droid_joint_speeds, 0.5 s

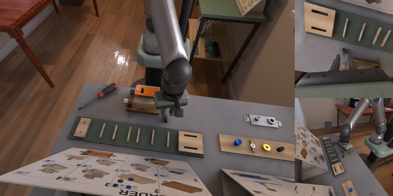R joints 13 30 32 102 -19 54 8, 540 101 822, 0 0 -100, 32 -95 0, 24. Torso joints 368. Camera 874 52 1359, -59 -6 -80, -14 99 3

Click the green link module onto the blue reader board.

[-0.03, 0.06, -0.04, 0.04, -0.04, -0.10, 0.03, 0.78, 0.000]
